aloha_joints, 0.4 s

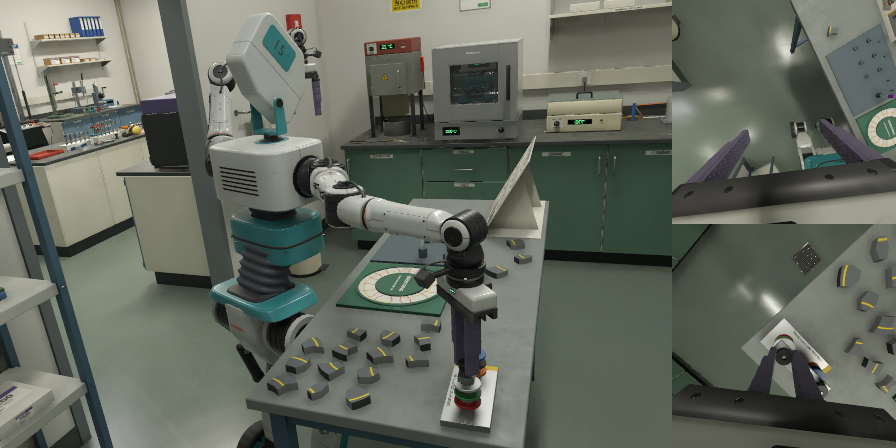R joints 85 133 -89 41 -87 91 117, -175 -780 936, 0 0 -100, 48 88 0, 28. L joints 157 24 -137 66 -35 107 -155, 437 243 1277, 0 0 -100, 0 -100 0, 128. Torso joints 346. Base. Camera -918 -1236 1519, 66 67 -32, 69 -72 -10
[2.733, 0.415, -2.393, 1.160, -0.603, 1.874, -2.697, 1.00, 1.488, 2.316, -1.547, 0.714, -1.512, 1.594, 2.046, 0.22, 0.346, 0.000, 0.000, 0.000]

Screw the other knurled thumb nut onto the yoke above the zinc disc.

[2.732, 0.413, -2.392, 1.158, -0.602, 1.875, -2.697, 1.00, 1.473, 2.315, -1.573, 0.714, -1.472, 1.576, 2.818, 0.31, 0.346, 0.000, 0.000, 0.000]
